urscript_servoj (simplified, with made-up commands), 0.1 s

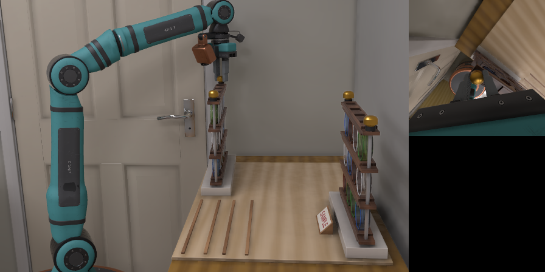R joints -40 -1 78 0 103 157, 487 363 321, 0 0 -100, 89 -45 0, 28. Camera 1047 -1423 560, -32 92 -23, 95 33 -3
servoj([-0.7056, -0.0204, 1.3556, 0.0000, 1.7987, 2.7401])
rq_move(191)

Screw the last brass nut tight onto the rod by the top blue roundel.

servoj([-0.7059, -0.0170, 1.3528, -0.0033, 1.8074, 2.4476])
rq_move(156)
